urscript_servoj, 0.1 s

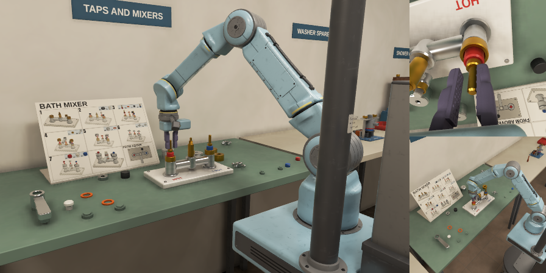R joints -14 36 8 93 -22 59 10, 576 176 130, 0 0 -100, 3 100 0, 18. Torso joints 531. Base. Camera -388 697 397, 80 -56 -21, -57 -82 1
servoj([-0.2372, 0.6334, 0.1383, 1.6294, -0.3864, 1.0316, 0.1731])
rq_move(192)
set_torso([0.531])
set_base([0.000, 0.000, 0.0000])

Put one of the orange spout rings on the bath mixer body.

servoj([-0.2433, 0.6116, 0.1394, 1.6075, -0.3966, 1.0837, 0.1584])
rq_move(79)
